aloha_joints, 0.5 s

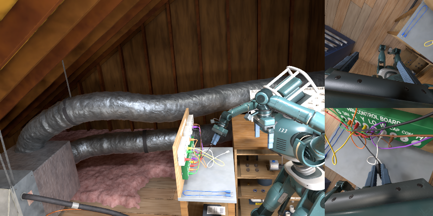R joints 94 106 -98 133 81 -53 11, 374 -376 145, 55 19 -81, 31 -95 -1, 13. L joints 160 47 -119 98 -42 110 -132, 331 250 448, 0 0 -100, 0 -100 0, 110. Torso joints 377. Base. Camera 886 1316 1038, -10 -94 -32, -98 14 -11
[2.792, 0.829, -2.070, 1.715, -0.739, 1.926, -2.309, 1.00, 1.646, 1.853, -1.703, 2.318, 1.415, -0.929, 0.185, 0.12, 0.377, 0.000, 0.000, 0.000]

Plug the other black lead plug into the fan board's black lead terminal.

[2.792, 0.828, -2.070, 1.714, -0.739, 1.926, -2.309, 1.00, 1.637, 1.775, -1.808, 2.141, 1.151, -0.880, 0.565, 0.00, 0.377, 0.000, 0.000, 0.000]
